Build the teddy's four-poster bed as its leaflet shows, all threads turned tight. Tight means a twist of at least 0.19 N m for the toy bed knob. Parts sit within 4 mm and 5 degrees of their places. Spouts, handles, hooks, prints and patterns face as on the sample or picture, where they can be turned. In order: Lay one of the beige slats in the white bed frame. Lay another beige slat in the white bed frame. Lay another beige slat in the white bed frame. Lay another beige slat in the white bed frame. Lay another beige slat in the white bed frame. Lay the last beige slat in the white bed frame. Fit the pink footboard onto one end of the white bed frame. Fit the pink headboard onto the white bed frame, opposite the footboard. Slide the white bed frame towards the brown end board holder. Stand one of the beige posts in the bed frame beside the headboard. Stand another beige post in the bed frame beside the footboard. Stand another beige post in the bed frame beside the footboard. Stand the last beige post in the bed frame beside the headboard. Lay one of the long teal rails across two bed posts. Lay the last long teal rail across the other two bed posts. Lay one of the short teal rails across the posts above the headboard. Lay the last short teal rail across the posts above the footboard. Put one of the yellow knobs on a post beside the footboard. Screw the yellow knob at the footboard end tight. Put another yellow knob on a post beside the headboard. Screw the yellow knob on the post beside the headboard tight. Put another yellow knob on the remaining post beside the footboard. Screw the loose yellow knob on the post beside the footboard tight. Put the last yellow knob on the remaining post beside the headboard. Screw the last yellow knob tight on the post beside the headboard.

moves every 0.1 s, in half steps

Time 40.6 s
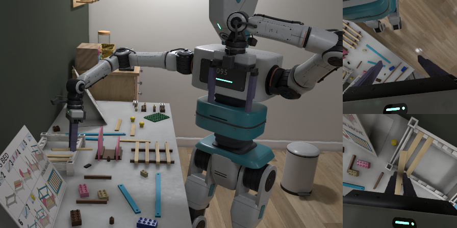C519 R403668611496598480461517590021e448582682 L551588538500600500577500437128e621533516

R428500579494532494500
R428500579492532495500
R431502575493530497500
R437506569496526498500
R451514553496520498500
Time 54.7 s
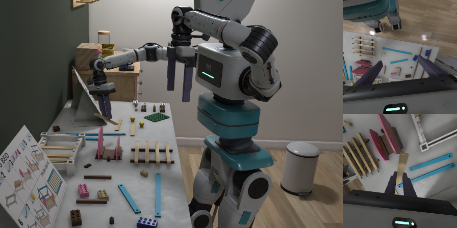C519 R429658683518598491413520546020e481581727 L510588562501600500536500407128e560533508

R459488483493468519500
R460494477494468518500
R463498473494468518500
R462498472494468518500
R463500473495468519500
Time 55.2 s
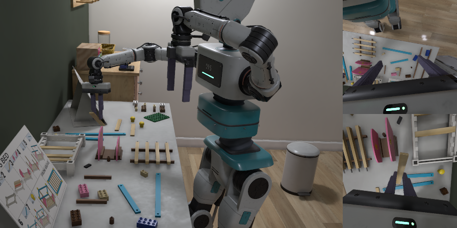C519 R420656677506599489402508519020e479581724 L510588562501600500536500407128e560533508

R462500472495468519500
R462500472497466518500e488494484
R462500472499466517500
R462500472500468519500
R462500472501468521500
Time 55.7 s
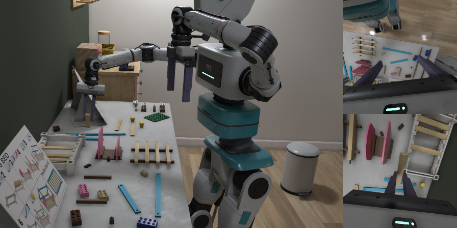C519 R408656668491599487402489485020e476581720 L510588562501600500536500407128e560533508

R462500472501468521500
R464500471502468520500
R462498472502468520500
R462498472502468520500
R464500471502468520500
